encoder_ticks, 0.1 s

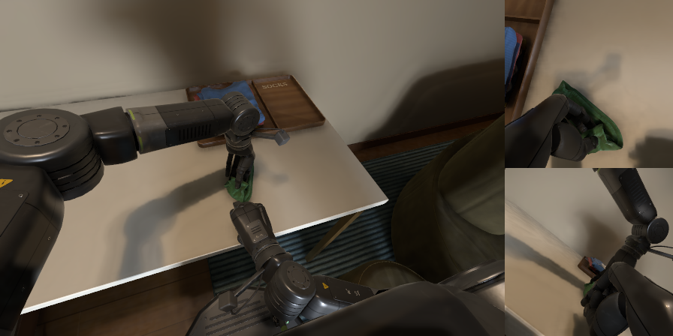R joints -3 30 -57 138 -52 -63 61, 331 -35 815, 59 10 -80, 79 13 60, 0, tips 21 44 81, 17 47 124, 6 44 74, -10 40 66, -22 39 60. L joints 92 -6 -104 67 91 -77 37, 427 -74 812, -47 35 -81, -65 49 58, 4, tips 15 -38 124, 22 -57 125, 4 -58 125, -13 -52 122, -27 -54 109. Torso joints 242. Base. Head -17 49. Camera 108 15 1325, 56 -22 -80, -30 -95 5
2010,2386,1404,3619,1460,1326,2745,0,21,44,81,17,47,124,6,44,74,-10,40,66,-22,39,60,3092,1975,867,2814,3084,1173,2470,4,15,-38,124,22,-57,125,4,-58,125,-13,-52,122,-27,-54,109,242,0,0,2048,1851,2602

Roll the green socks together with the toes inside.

2010,2387,1404,3619,1460,1327,2745,0,21,45,81,17,47,124,6,43,74,-10,40,66,-23,39,60,3093,1974,868,2809,3085,1172,2466,0,16,-52,119,20,-49,123,4,-54,123,-13,-53,122,-28,-54,109,242,0,0,2048,1852,2602
